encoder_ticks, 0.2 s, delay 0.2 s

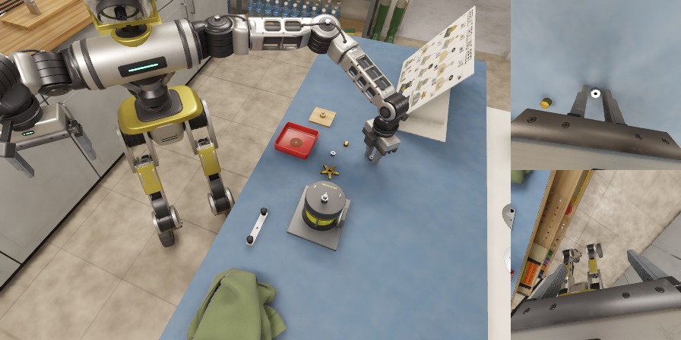R joints 139 53 -109 115 -56 97 -121, 344 -211 309, 0 0 -100, 0 -100 0, 110. L joints 86 77 -108 64 99 -70 75, 395 594 14, 0 0 -100, 100 -1 0, 27. Torso joints 376. Base. Camera 862 25 793, -57 21 -79, 36 93 -2
3626,2647,802,3356,1413,3149,675,110,3026,2921,822,2773,3178,1251,2903,27,376,0,0,2048

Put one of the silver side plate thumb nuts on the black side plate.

3626,2647,803,3355,1413,3150,675,110,3025,2920,822,2772,3178,1251,2902,10,376,0,0,2048
